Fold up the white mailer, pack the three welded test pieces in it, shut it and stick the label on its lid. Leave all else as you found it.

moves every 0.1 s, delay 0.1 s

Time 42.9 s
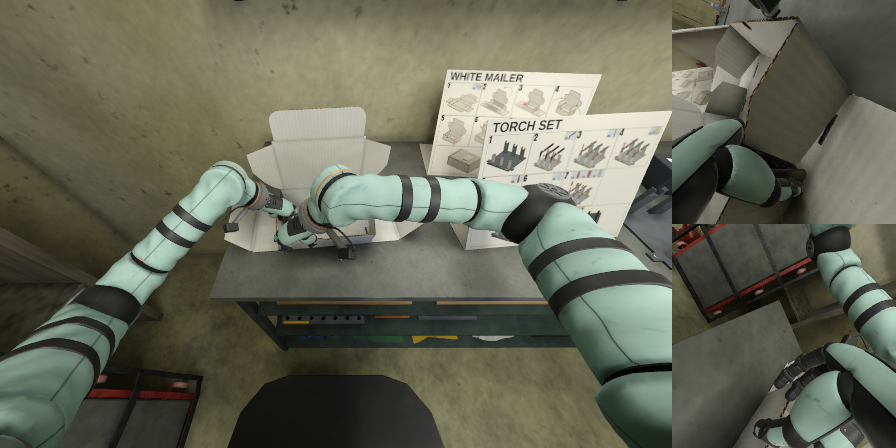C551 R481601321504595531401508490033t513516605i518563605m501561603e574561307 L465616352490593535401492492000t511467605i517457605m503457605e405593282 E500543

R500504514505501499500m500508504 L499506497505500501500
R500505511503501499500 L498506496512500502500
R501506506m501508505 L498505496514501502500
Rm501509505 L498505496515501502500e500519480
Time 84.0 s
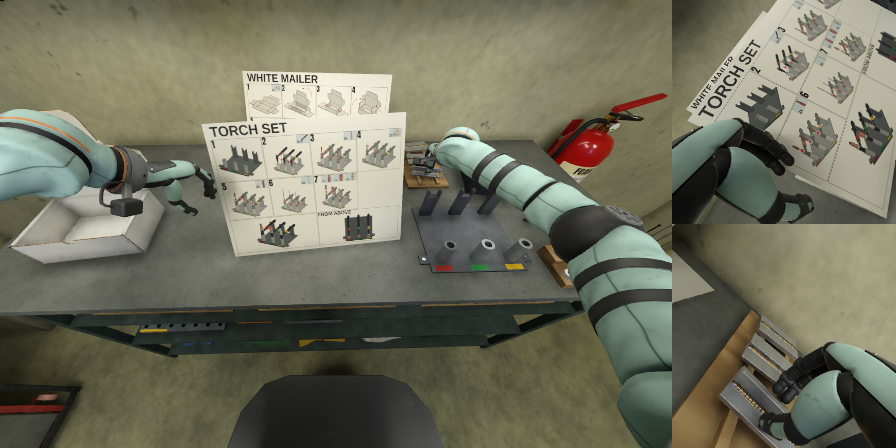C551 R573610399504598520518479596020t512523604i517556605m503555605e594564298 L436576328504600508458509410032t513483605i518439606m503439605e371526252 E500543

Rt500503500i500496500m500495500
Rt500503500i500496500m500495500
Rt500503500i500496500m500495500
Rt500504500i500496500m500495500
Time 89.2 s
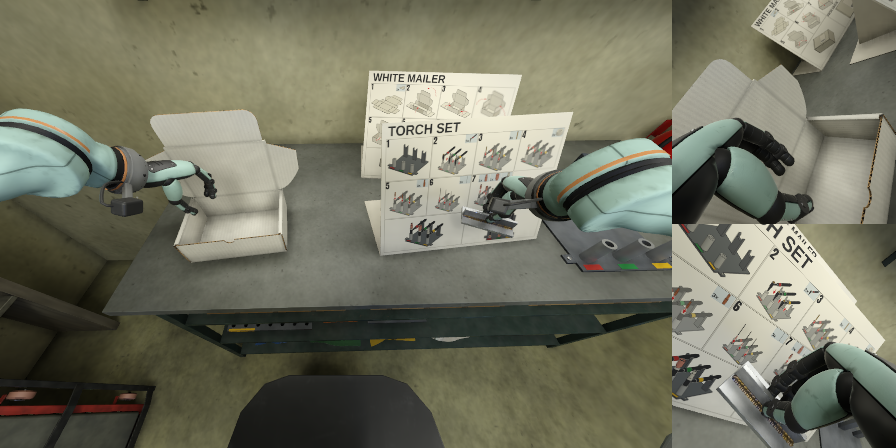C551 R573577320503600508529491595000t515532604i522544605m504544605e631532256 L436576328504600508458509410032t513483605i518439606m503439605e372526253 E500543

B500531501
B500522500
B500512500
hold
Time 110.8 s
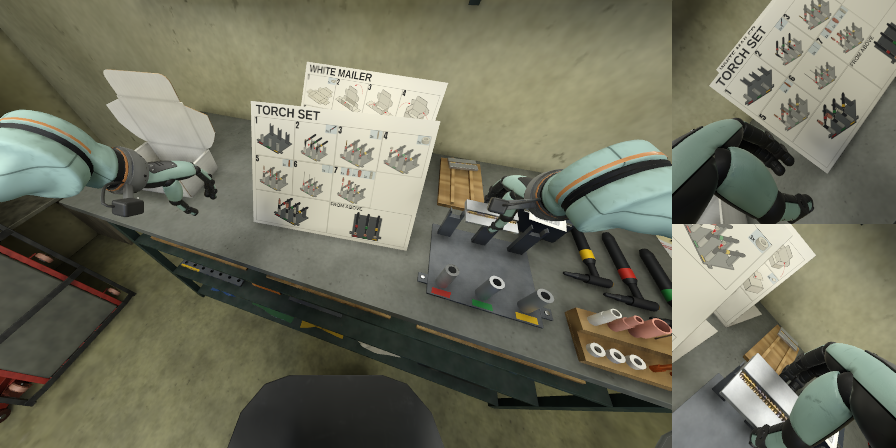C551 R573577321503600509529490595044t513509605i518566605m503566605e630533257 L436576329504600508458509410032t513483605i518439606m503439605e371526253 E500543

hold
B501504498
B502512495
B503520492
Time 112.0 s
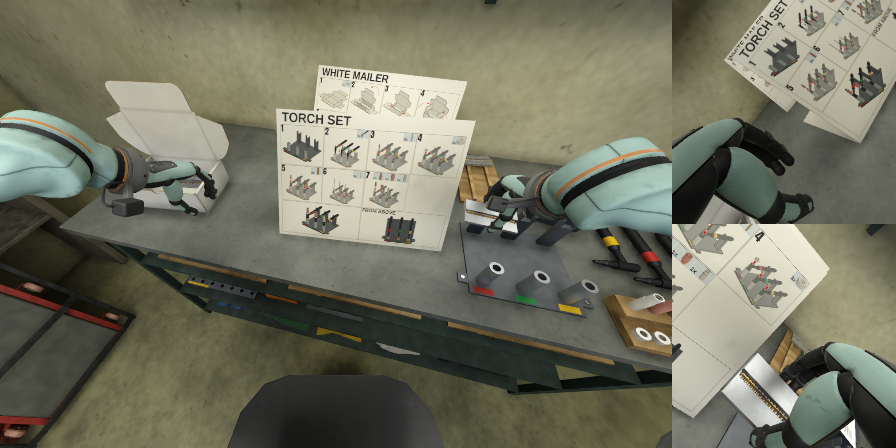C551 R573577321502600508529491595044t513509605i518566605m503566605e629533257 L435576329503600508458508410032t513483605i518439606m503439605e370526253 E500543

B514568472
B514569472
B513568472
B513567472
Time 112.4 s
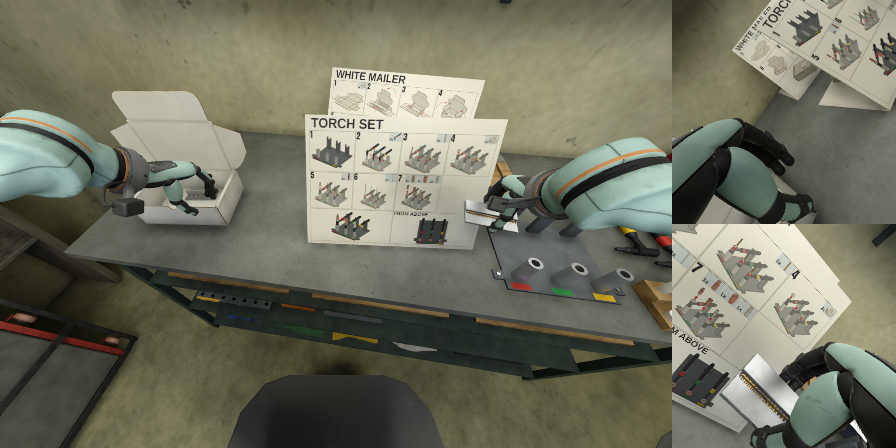C551 R573577321503600508529491595044t512509604i518566605m504566605e630533257 L436576329504600508458509410032t513483605i518439606m503439605e371526253 E500543

B513566473
B512562475
B512558477
B511553478
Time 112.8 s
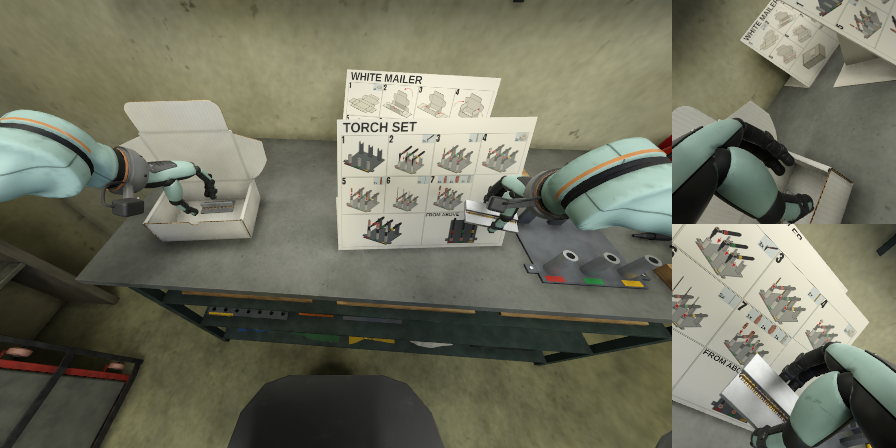C551 R573577321503600508529491595044t512509604i518566605m504566605e631533257 L436576329504600508458509410032t513483605i518439606m503439605e372526253 E500543

B509548480
B507541483
B506534487
B505526490
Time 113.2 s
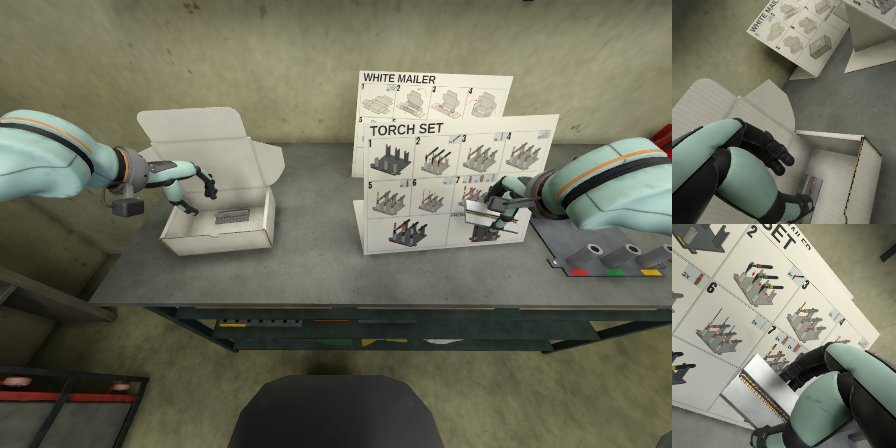C551 R573577321503600508529491595044t512509604i518566605m504566605e629533256 L436576328504600508458508410032t513483605i518439606m503439605e370526253 E500543

Rt503529494 B504518492
B502510495
hold
hold
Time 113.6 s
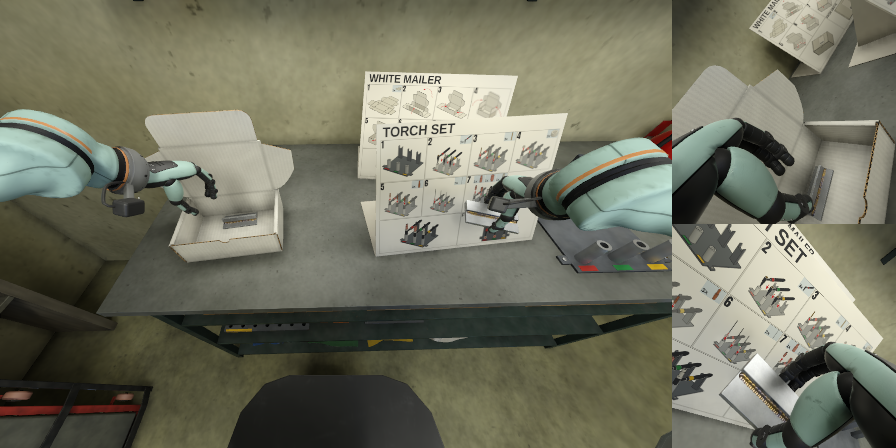C551 R574577321503600508529491595044t512509605i518566605m504566605e631533256 L436576328504600508458509410032t513483605i518439606m503439605e372526252 E500543

hold
hold
hold
R472501504499497500500
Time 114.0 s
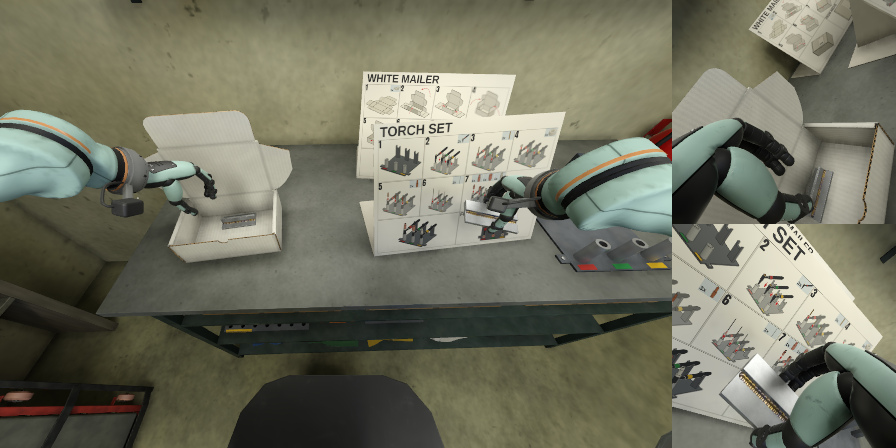C551 R573577321502600508529491595044t512509605i518566605m504566605e630533257 L435576329503600508458509410032t513483605i518439606m503439605e371526253 E500543

R447504508499495500500
R437506510499494500500
R436506510499494500500
R437505508499493500500
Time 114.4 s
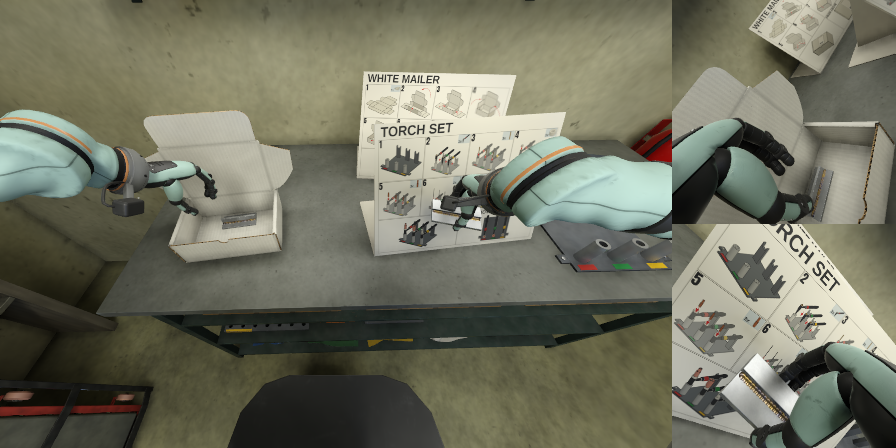C551 R555580324502600507524493597044t512509605i518566605m504566605e620541277 L435576329503600508458508410032t513483605i518439606m503439605e371526253 E500543

R438505507500493500500
R438505507500494501500
R438505508499494501500e447512532
R439505509499493501500
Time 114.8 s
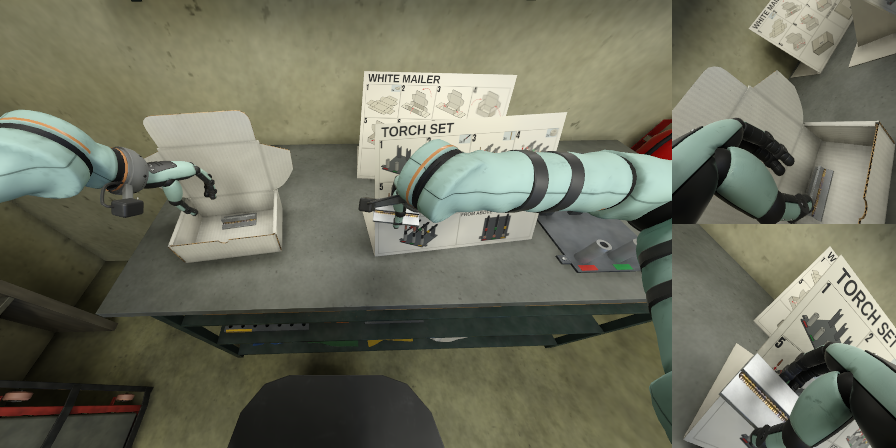C551 R528583328502600505514494599044t512509605i518566605m504566605e598544298 L436576328504600508458508410032t513483605i518439606m503439605e371526252 E500543

R439506509499493502500
R439506509499494502500
R439506509499494501500t504529493e445516510
R440505509500493501500
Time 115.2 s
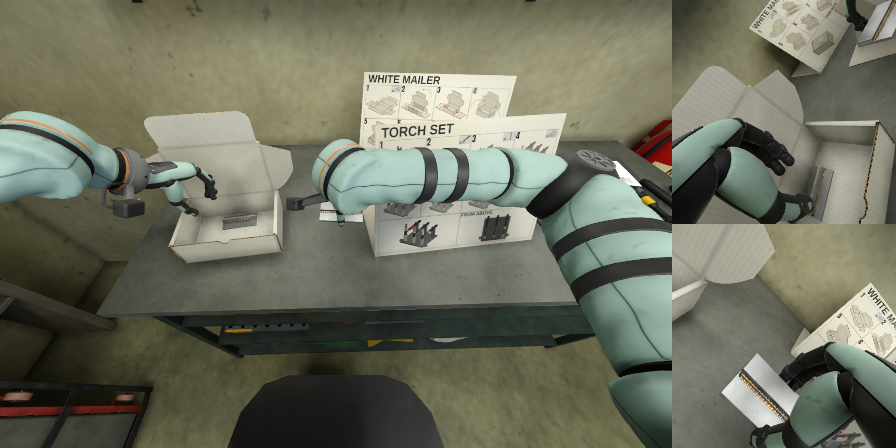C551 R500587333502600503505497600044t512509605i518566605m504566605e573548308 L436576328504600508458508410032t513483605i518439606m503439605e372526252 E500543

R440505509500493502500
R440505510500494502500
R440506509499494502500
R441507509499493502500
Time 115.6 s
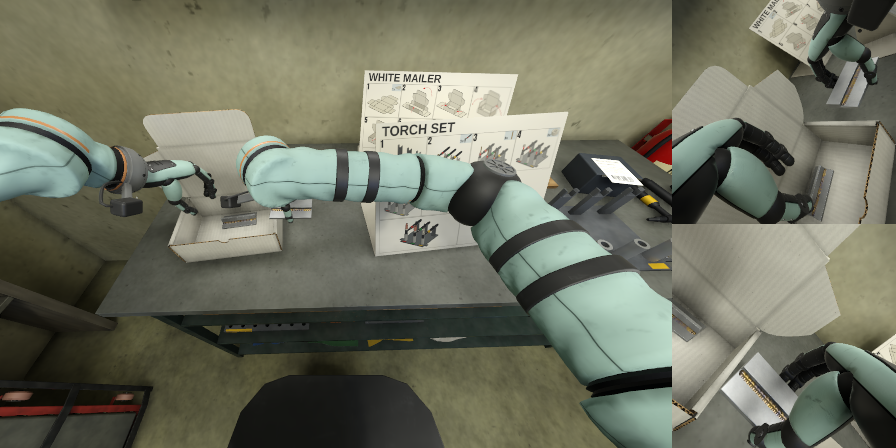C551 R473590337502600501495499600044t515509604i518566605m504566605e548553308 L436576328504600508458508410032t513483605i518439606m503439605e372526252 E500543

R446510508500494502500t500529494
R462522504501495502500e464499485
R481532500501497502500e482496491
R497534498e495498497
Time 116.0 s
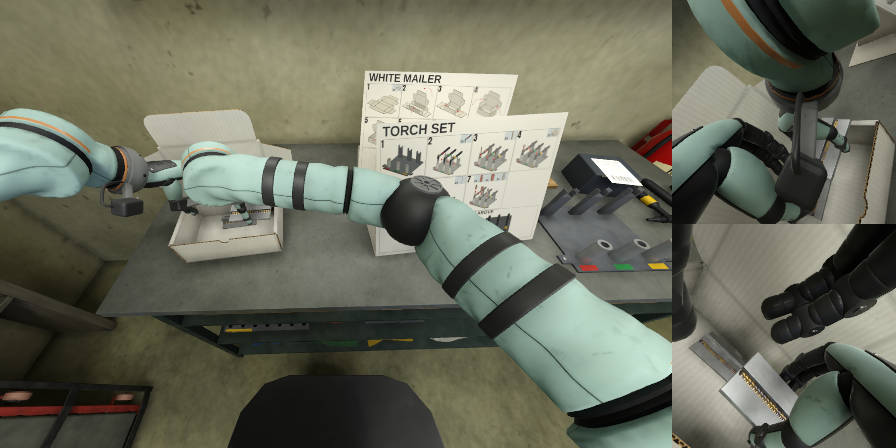C551 R450597340502600499487501599044t514509604i518566605m504566605e527554301 L436576328504600508458509410032t513483605i518439606m503439605e372526252 E500543

R506533497e502501501
R507527498e501502501
R504520500e498505498
R501513500e497506497
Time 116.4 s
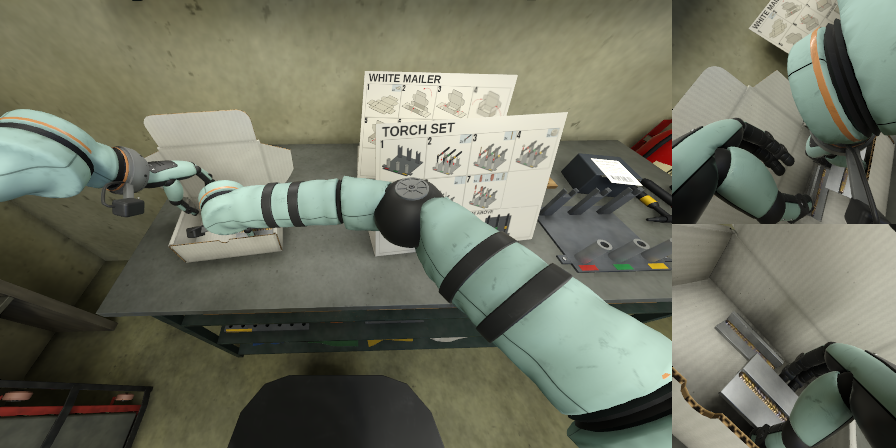C551 R449611339501600500486500599044t513509605i518566605m504566605e525553300 L436576328504600508458508410032t513483605i518439606m503439605e372526252 E500543

R501507499
R501502498
hold
R502498499
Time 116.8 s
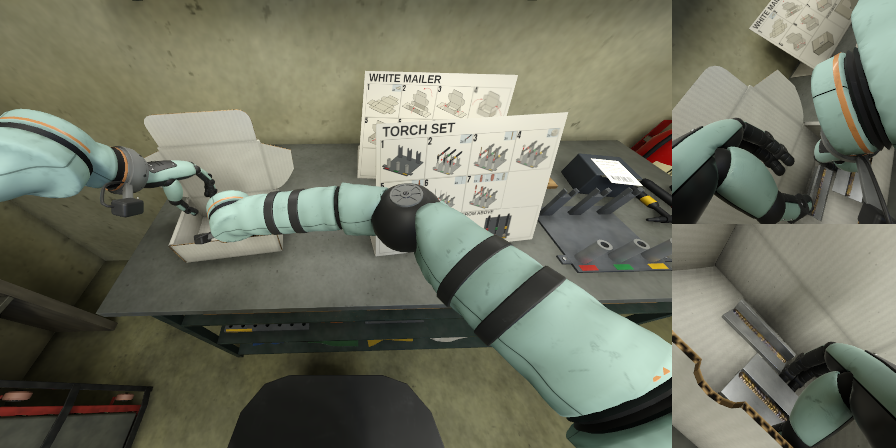C551 R450617339500600500486500599044t513509605i518566605m504566605e525555300 L436576328504600508458509410032t513483605i518439606m503439605e372526252 E500543

hold
R501499499t501523497i499486498m500492498
Rt500508500i500495500m500497500
R501498499t500499500i500501500m500501500
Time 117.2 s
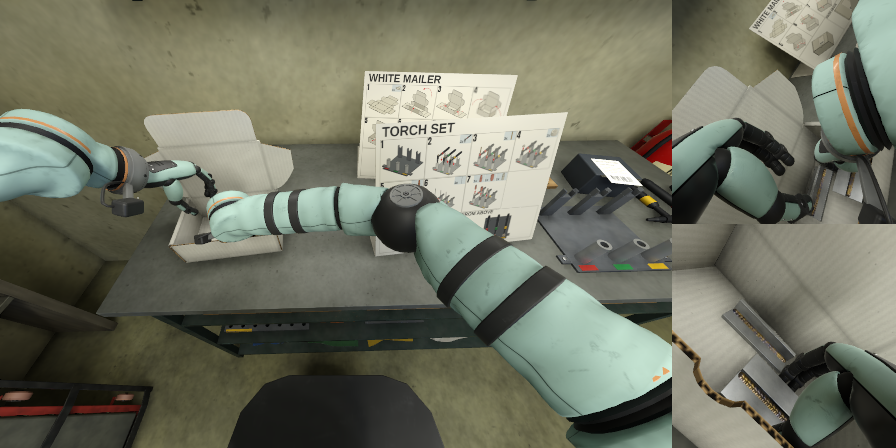C551 R450617339500600500486500599044t513508605i518565605m504566605e525555300 L436576328504600508458509410032t513483605i518439606m503439605e372526252 E500543

Ri500502500m500502500
R501497499t500499500i500503500m500503500
Rt500499500i500503500m500503500
R502497499t500495500i500505500m500505500
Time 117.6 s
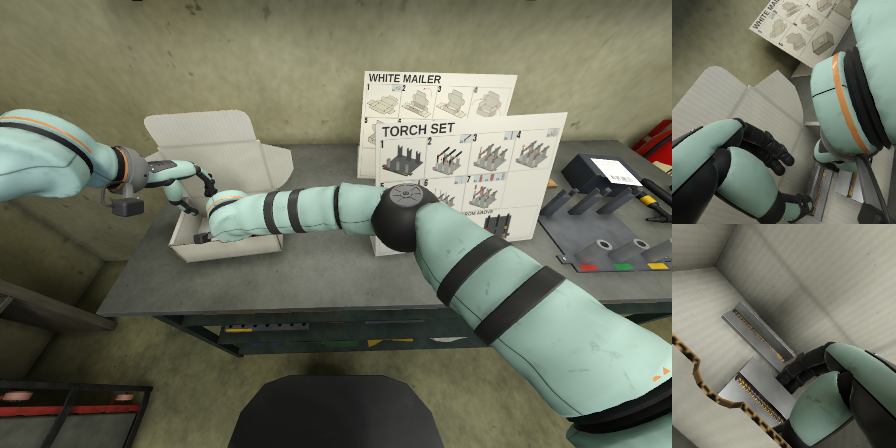C551 R450617339500600500486500599049t513506605i518568606m504568605e525555300 L436576328504600508458509410032t513483605i518439606m503439605e372526252 E500543

R502497499t500494500i500508500m500508500
R502494499t500496500
R508483500
R514470501
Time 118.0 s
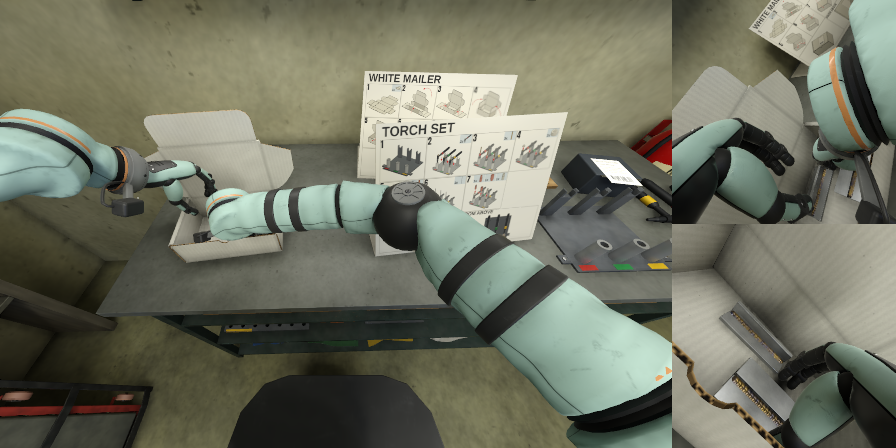C551 R450615339500600500486500599062t513501605i518575606m504576605e525554300 L436576328504600508458509410032t513483605i518439606m503439605e372526252 E500543

R516454503t500501500i499501500
R519444500
R533451487500503500500e532463510
R548463473501506500500e543464510
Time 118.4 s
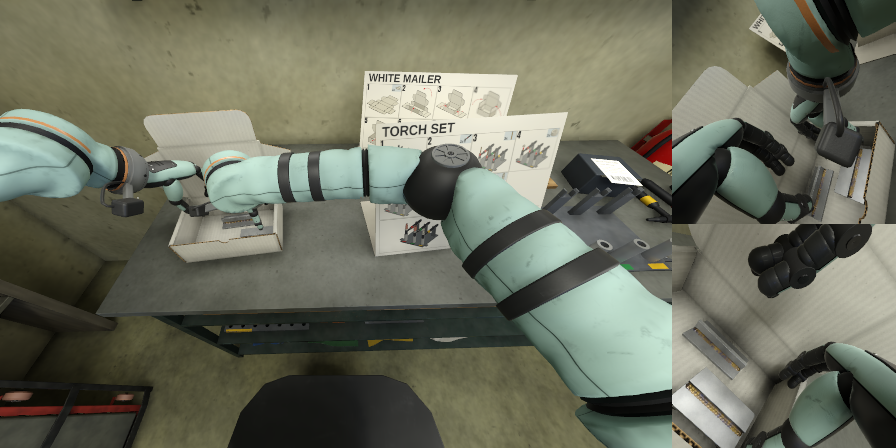C551 R458596339500600500487499599062t513502605i518577606m504576605e534544304 L436576328504600508458509410032t513483605i518439606m503439605e372526252 E500543

R557472465501508499500e547466506
R560478462500508499500
R562480464501509499500
R564482467501509498500
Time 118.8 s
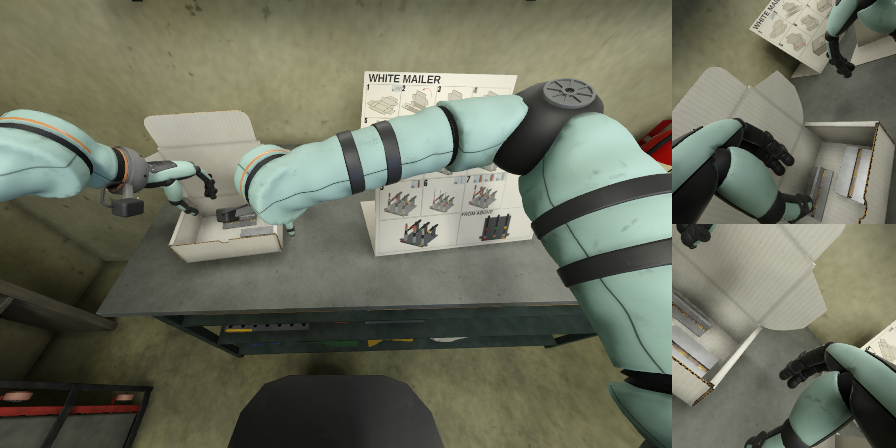C551 R482584325499600504498496600062t513502605i517577606m504576605e554529307 L436576328504600508458509410032t513483605i518439606m503439605e372526252 E500543

R568485476500508498500
R571489486500508498500
R573493495500508498500e564496480
R574496501500508498500
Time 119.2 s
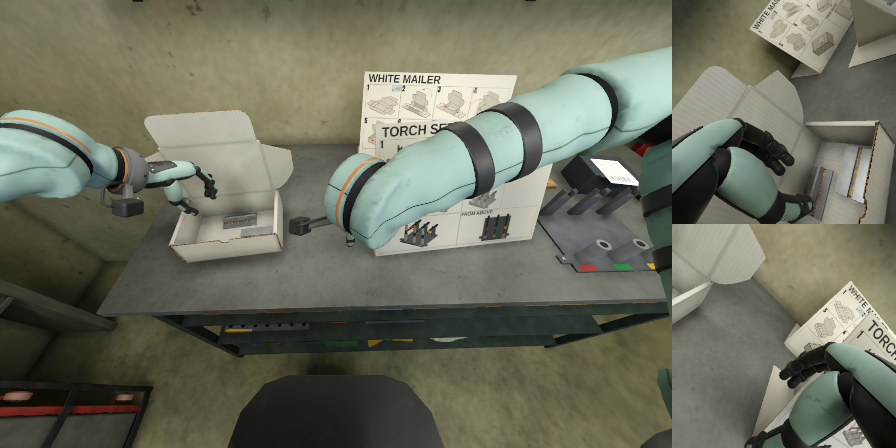C551 R512579317500600506509494599062t513502605i517577606m504576605e577516302 L436576329504600508458509410032t513483605i518439606m503439605e372526252 E500543

R575497504500507499500
R574497504500507499500
R574497503501507499500
R574497504501507499500e556517439
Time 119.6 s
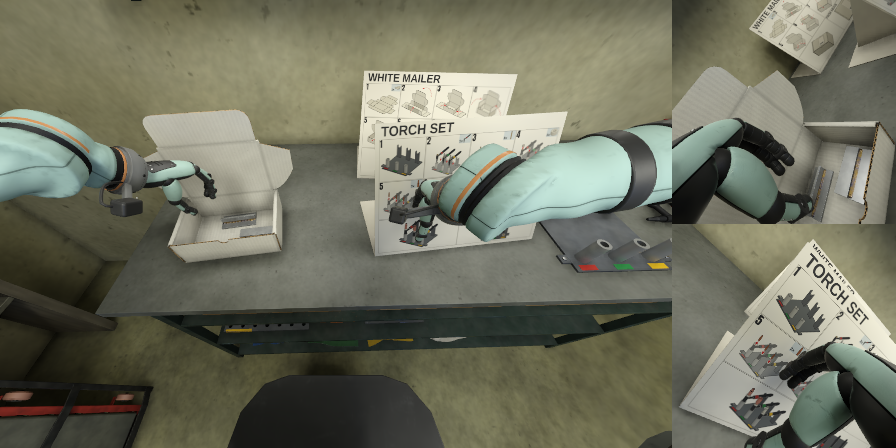C551 R543578319500600507519493598062t513502605i517577606m504576605e607519286 L435576328504600508458509410032t513483605i518439606m503439605e371526252 E500543

R574496504501507499500e546516434
R568497503501507498500
R542498501
R514498500
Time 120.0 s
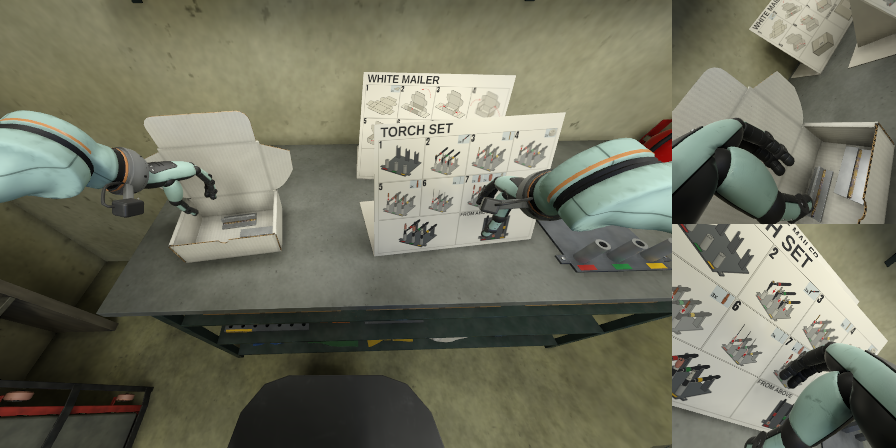C551 R572577321502600508529492595062t513502605i517577606m504576605e627525258 L435576329504600508458509410032t513483605i518439606m503439605e371526253 E500543

hold
hold
hold
hold
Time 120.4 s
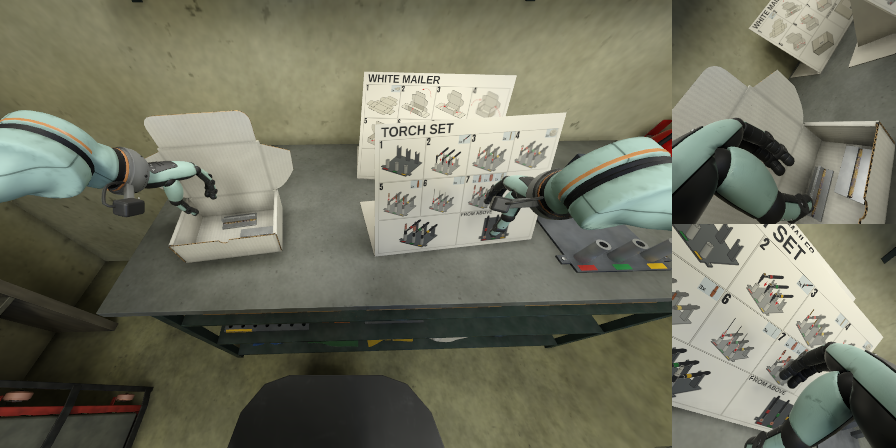C551 R574577321503600508529492595062t513502605i517577606m504576605e629524254 L436576329504600508458508410032t513483605i518439606m503439605e371526253 E500543

B500499501
B498495504
B495490508
B493485512
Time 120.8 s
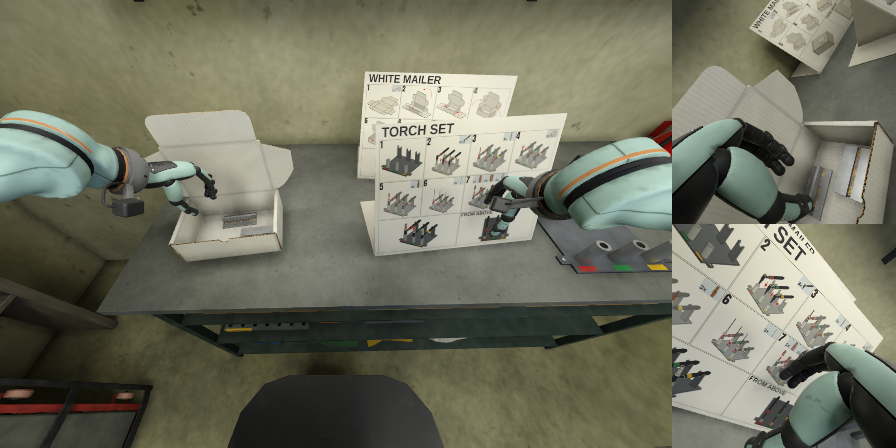C551 R574577321503600508529492595062t513502605i517577606m504576605e629524254 L436576329504600508458509410032t513483605i518439606m503439605e372526253 E500543

B491479517
B488473521
B486469525
B484464528
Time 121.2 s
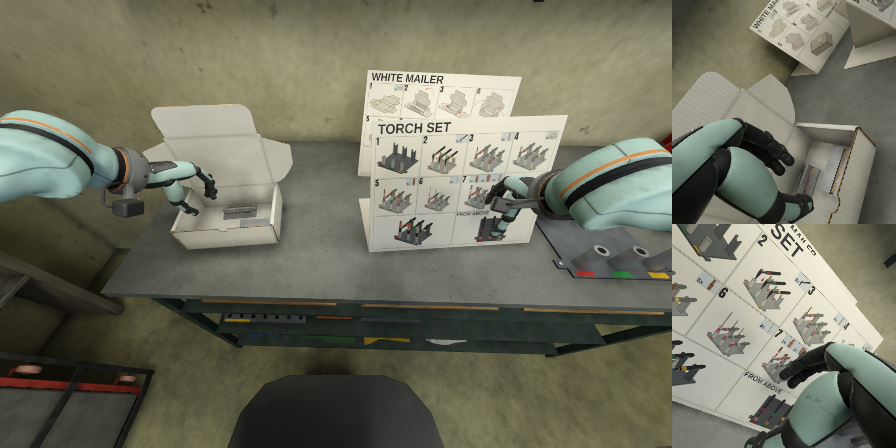C551 R574577321503600508529492595062t513502605i517577606m504576605e628524254 L436576328504600508458509410032t513483605i518439606m503439605e371526254 E500543

B482459532
R502499499 B481455536
B479451539
B477447541
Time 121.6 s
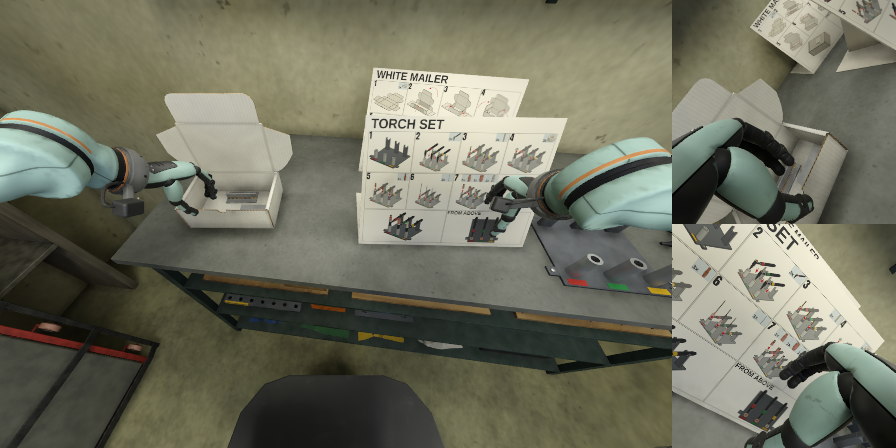C551 R574577321503600508529491595062t513502605i517577606m504576605e627524254 L436576329504600508458509410032t513483605i518439606m503439605e370526256 E500543

B476444544
B476441546
B475439548
B474437550
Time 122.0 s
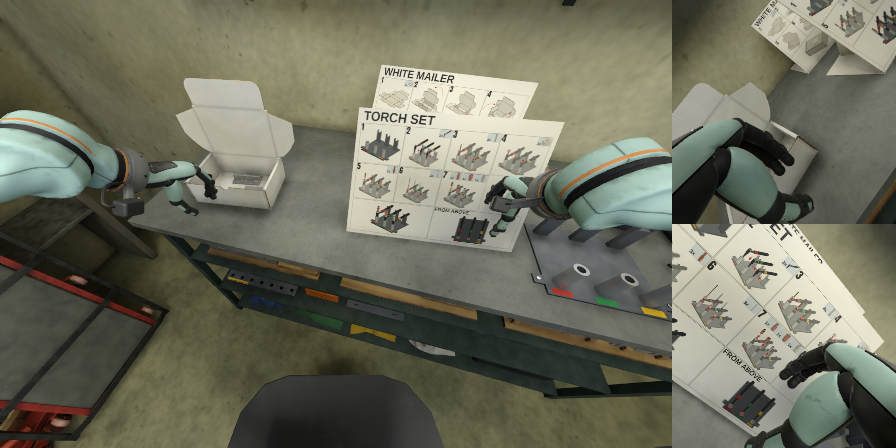C551 R574577321503600508529491595062t513502605i517577606m504576605e629525255 L436576329504600508458509410032t513483605i518439606m503439605e372526253 E500543

B473435551
B472433552
B472432553
B472432553
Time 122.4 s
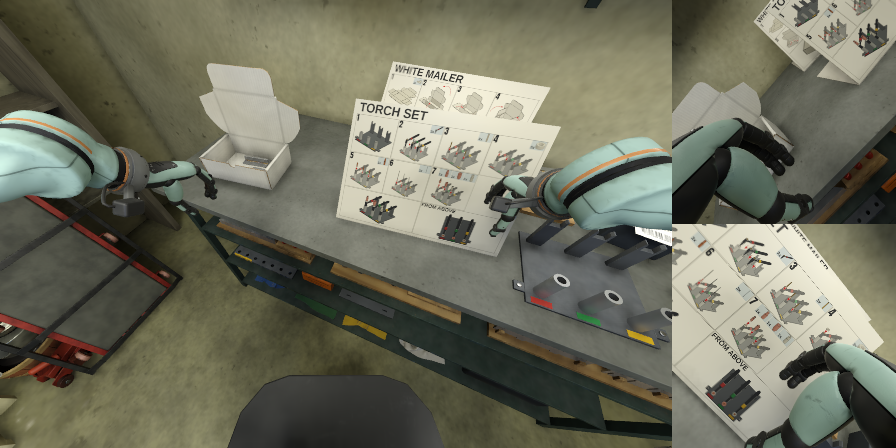C551 R574577321503600508529492595062t513502605i517577606m504576605e626525254 L436576329504600508458509410032t513483605i518439606m503439605e369526257 E500543

B472433553
B473433553
B473434552
B473436550
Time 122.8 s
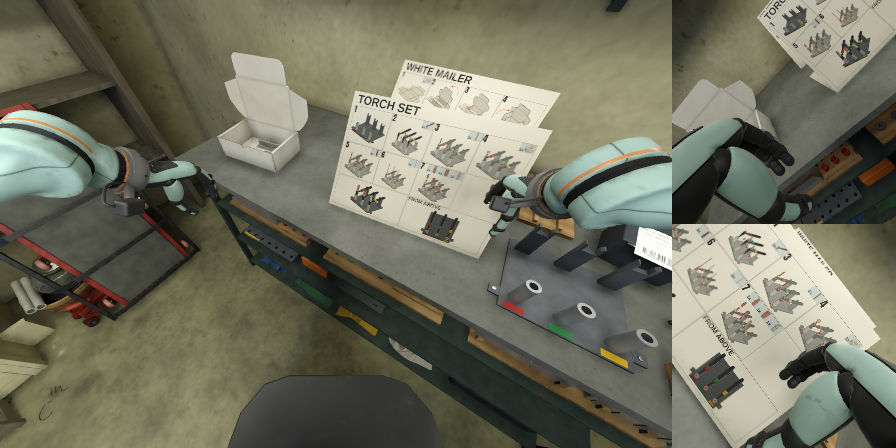C551 R574577321503600508529491595062t513502605i517577606m504576605e626525254 L436576329504600508458509410032t513483605i518439606m503439605e369527258 E500543

B474438548
B475440547
B476443545
B478446543
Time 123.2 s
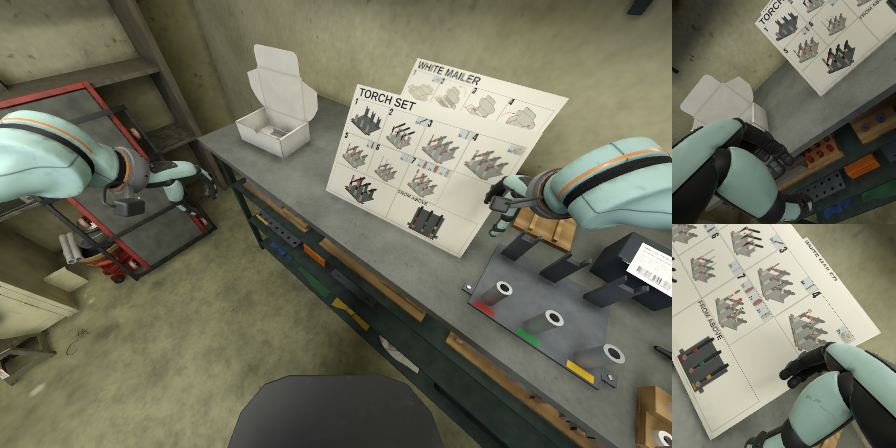C551 R574577321503600508529491595062t513502605i517577606m504576605e626525254 L435576329504600508458509410032t513483605i518439606m503439605e369527257 E500543

B479450540
B480453537
B482457533
B484462530
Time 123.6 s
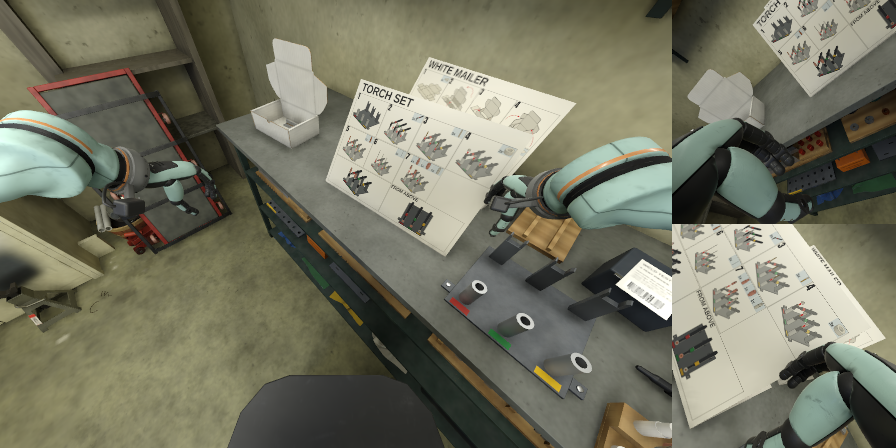C551 R574577321503600508529492595062t513502605i517577606m504576605e626525254 L435576329504600508458509410032t513483605i518439606m503439605e369527256 E500543

B485467526
B487472522
B490477518
B492482514
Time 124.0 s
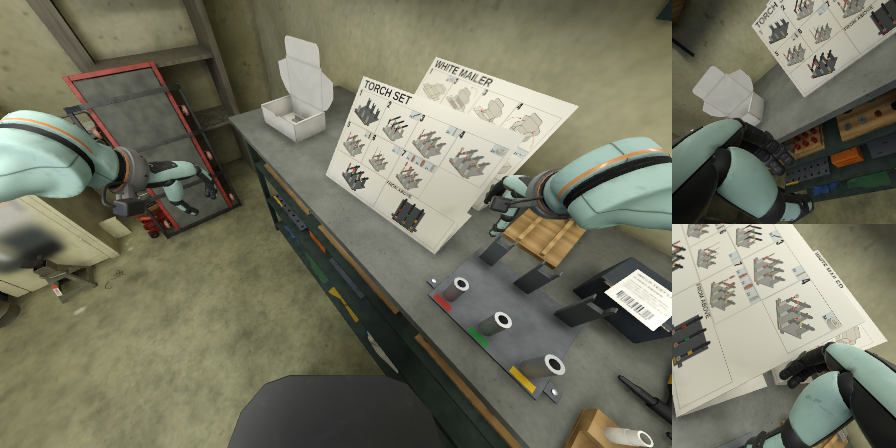C551 R574577321503600508529492595062t513502605i517577606m504576605e627525255 L435576329503600508458509410032t513483605i518439606m503439605e370527255 E500543

B494488510
B497493506
hold
hold
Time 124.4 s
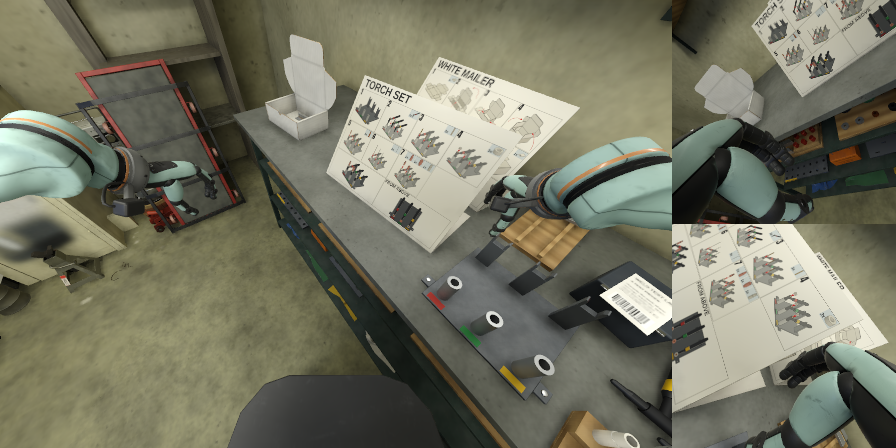C551 R574577321503600508529492595062t513502605i517577606m504576605e628525255 L435576329503600508458509410032t513483605i518439606m503439605e370527253 E500543

hold
hold
hold
hold
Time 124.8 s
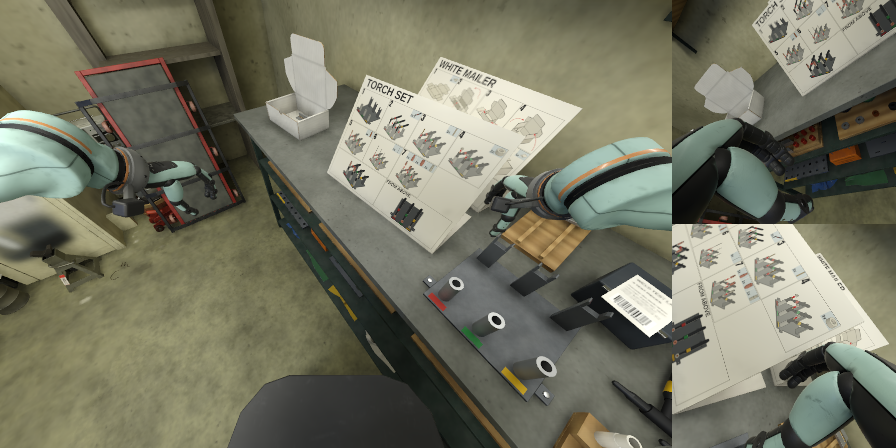C551 R574577321503600508529492595062t513502605i517577606m504576605e629524254 L436576329504600508458509410032t513483605i518439606m503439605e371526253 E500543

hold
hold
R523497508499504500500t500498500i500502500m500502500
R548494517499509501500
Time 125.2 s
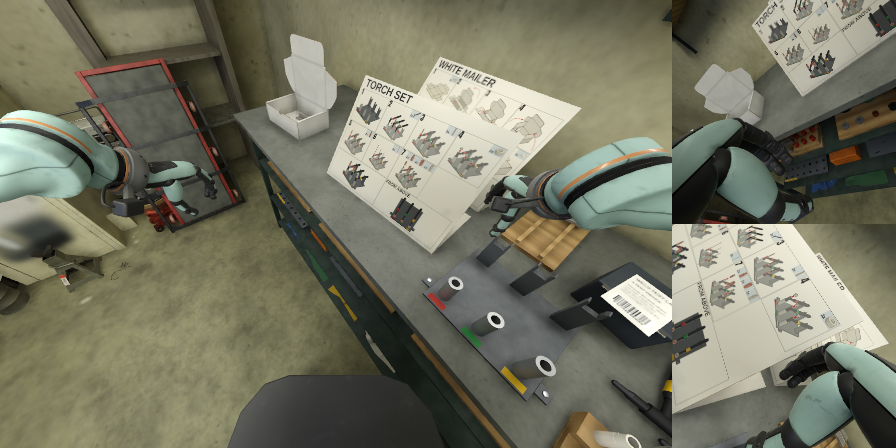C551 R575577321503600508529492595062t513502605i517577606m504576605e629524254 L435576329504600508458509410032t513483605i518439606m503439605e371526253 E500543

R558493519499511501500
R558494519499510501500
R557494520499510501500
R556494521499511500500
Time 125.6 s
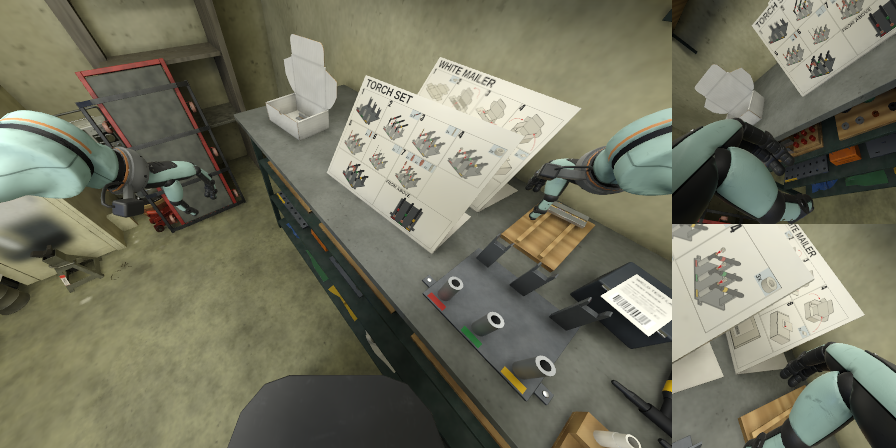C551 R600575330502600505544495590066t513500605i517578606m504578605e630524246 L435576329504600508458509410032t513483605i518439606m503439605e371526253 E500543

R555495521500511500500
R555497520500510500500
R554502519499510500500
R551509518499510500500
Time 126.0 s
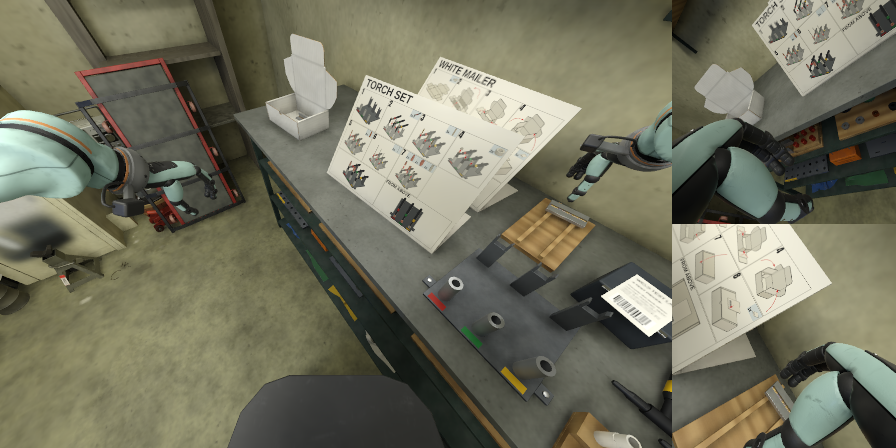C551 R624574339501600503557497582066t513500605i517578606m504578605e631525246 L435576329504600508458509410032t513483605i518439606m503439605e371526253 E500543

R547517516500509500500
R543523515500508500500
R538529513500507500500e497512522
R534533512500506499500e496514523
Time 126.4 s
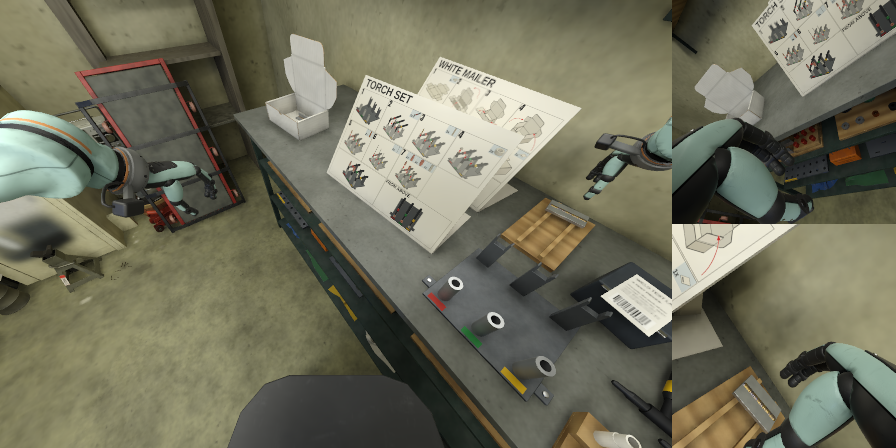C551 R644583347500600500567500574066t513500605i517579606m504578605e630529253 L435576329504600508458509410032t513483605i518439606m503439605e371526253 E500543

R532533512500506499500e495518524
R529532511500506499500e494519524
R518520506
R506506501
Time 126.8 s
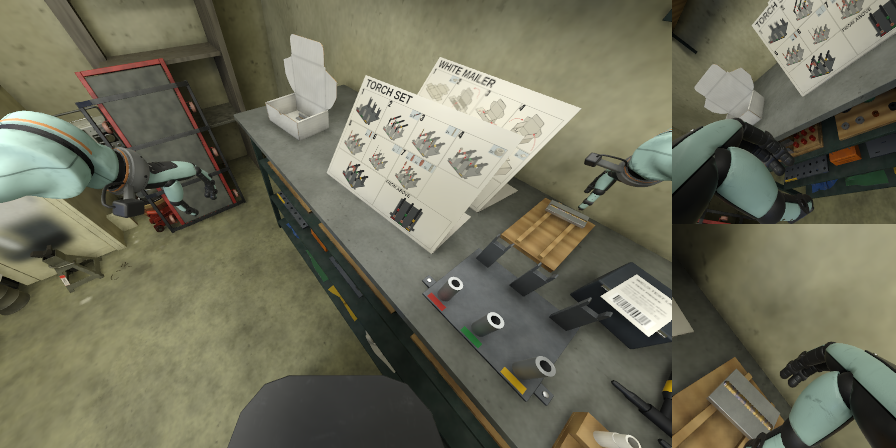C551 R657597352500600499573501568066t513500605i517579606m504578605e628536263 L435576329504600508458508410032t513483605i518439606m503439605e371526252 E500543

hold
hold
hold
hold
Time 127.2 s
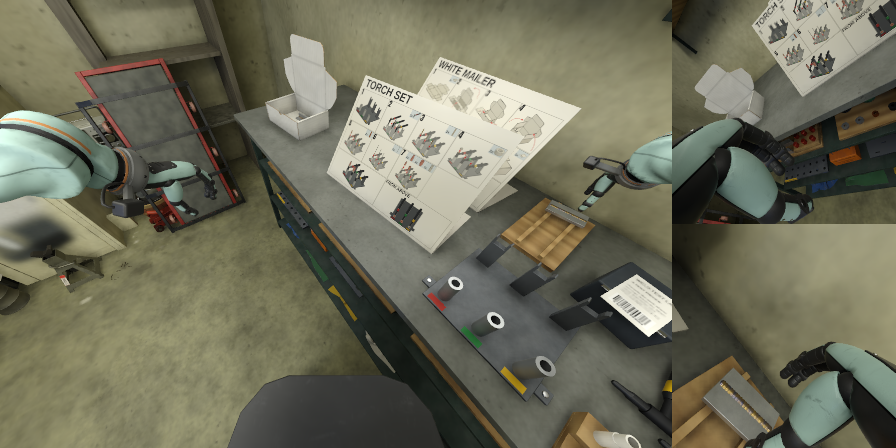C551 R658598352500600500573500568066t513500605i517579606m504578605e628537264 L435576329504600508458509410032t513483605i518439606m503439605e371526253 E500543

R499499501
R498499501
hold
hold
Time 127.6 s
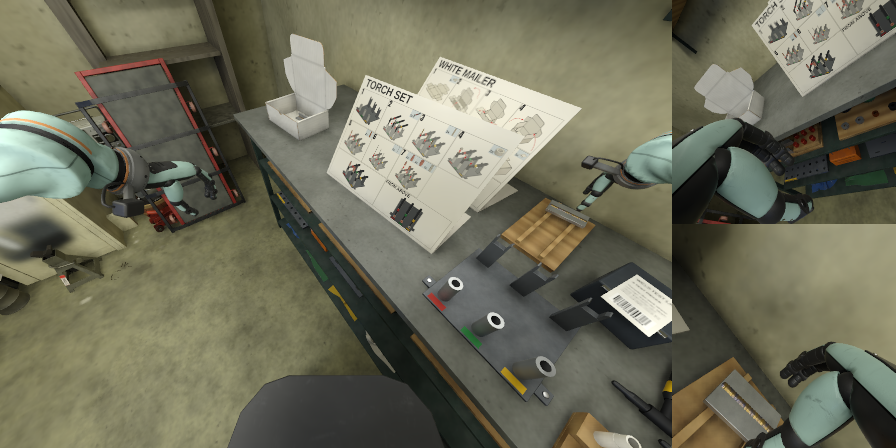C551 R658598352500600500573500568066t513500605i517579606m504578605e627537264 L435576329504600508458508410032t513483605i518439606m503439605e371526252 E500543

hold
R503513502
R506526506
R504527506500501500500
R502521503
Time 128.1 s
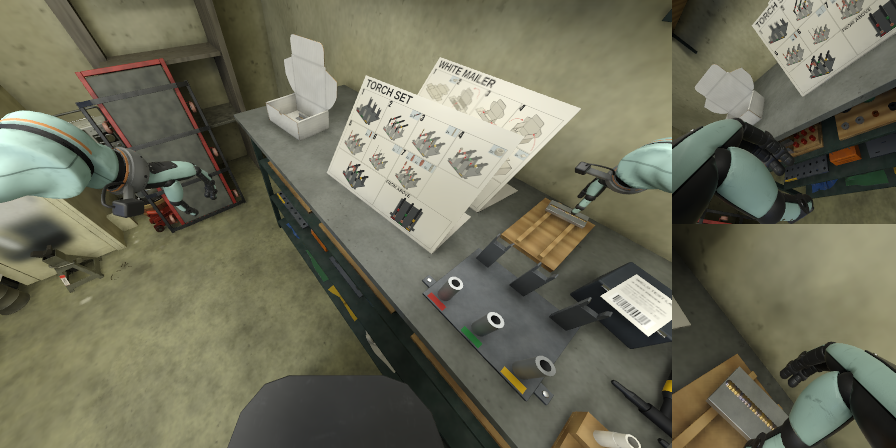C551 R659603353500600500573500568066t513500605i517579606m504578605e627540268 L435576329504600508458509410032t513483605i518439606m503439605e371526253 E500543

R501516500
R499511499
R499506498
hold
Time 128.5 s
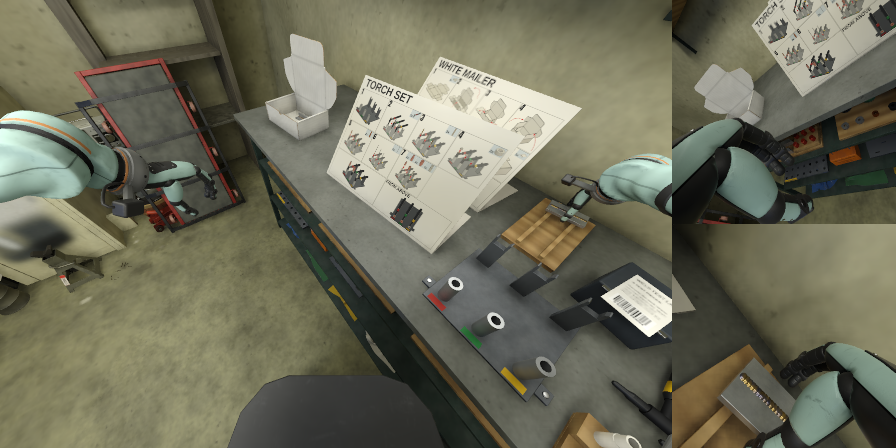C551 R660613355500600500574500567066t513500605i517579606m504578605e625545270 L435576328504600508458509410032t513483605i518439606m503439605e371526252 E500543

hold
hold
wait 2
R500497498
hold
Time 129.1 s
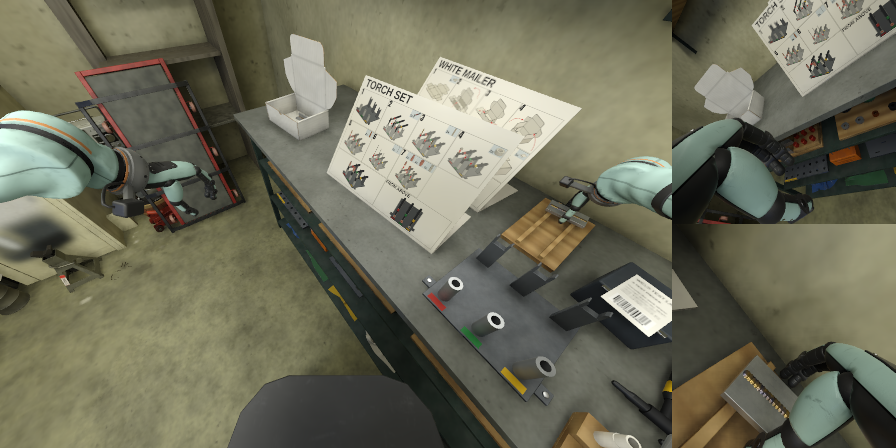C551 R660613355500600500574500567066t513500605i517579606m504578605e625545270 L435576329504600508458508410032t513483605i518439606m503439605e371526252 E500543

hold
R499498499
hold
Rt500502500i500498500m500497500
Rt500507500i500493500m500492500
Rt500511500i500489500m500488500
Rt500511500i500489500m500488500
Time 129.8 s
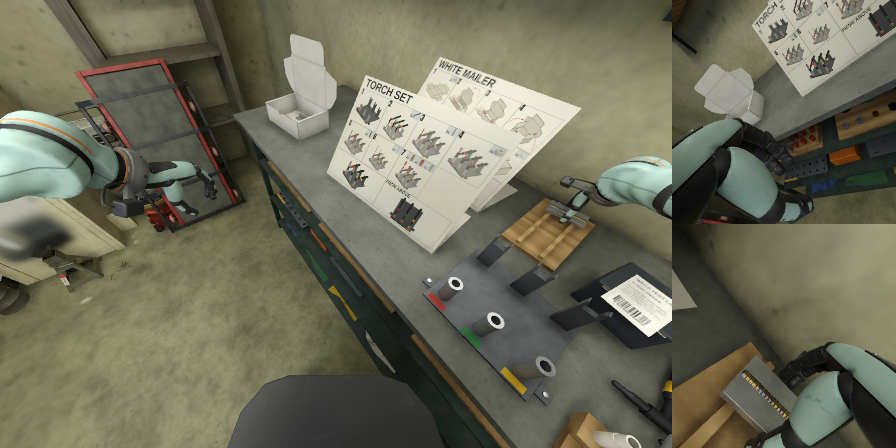C551 R660613354500600500574500567061t513502605i517576606m504575605e625545270 L435576329504600508458508410032t513483605i518439606m503439605e371526252 E500543

Rt500510500i500489500m500489500
Rt500498500i500499500m499500500
Rt500509499i500495499m500497499
Rt501520497i500489498m500494498
R499497499t502529494i500484496m500491497
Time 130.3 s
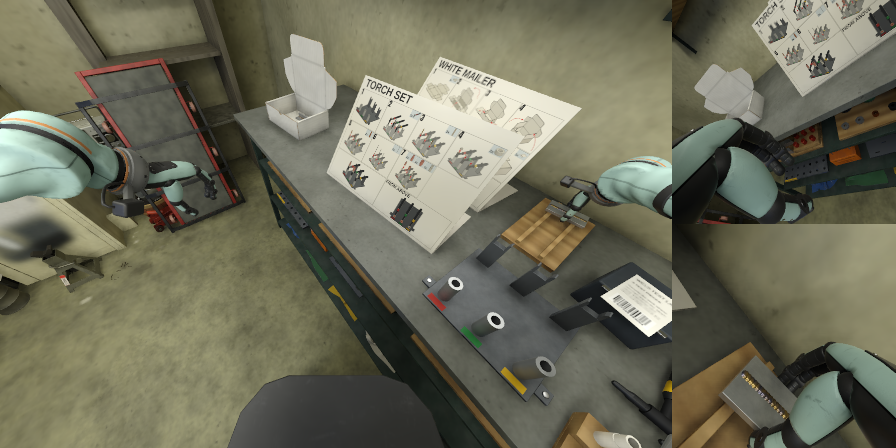C551 R660613354500600500574500567046t513508605i517567605m503567605e625545270 L435576329504600508458508410032t513483605i518439606m503439605e371526252 E500543

R499492499i500484497
R499484499t502529493i500481496m500488497
R499471498t502528494
R496460497500499500500
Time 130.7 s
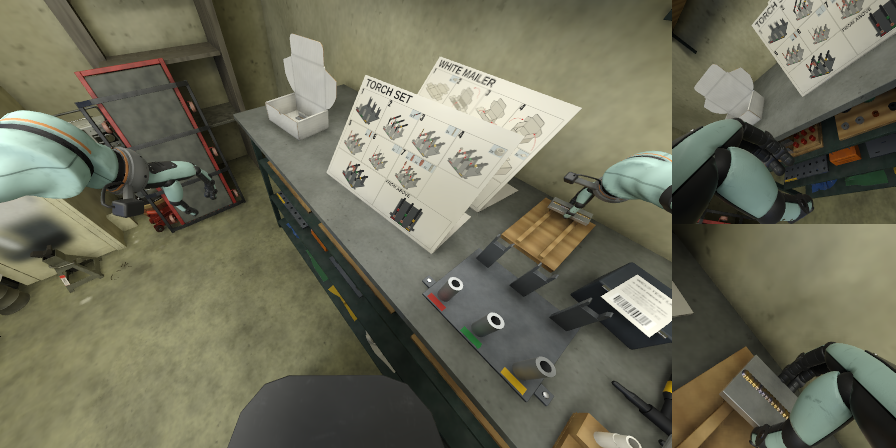C551 R660611354500600500574500567044t513510605i518566605m503567605e626544269 L435576328503600508458508410032t513483605i518439606m503439605e371526252 E500543

R486451493500498500500
R474447489501497500500
R464447485501496500500
R456450483500495500500
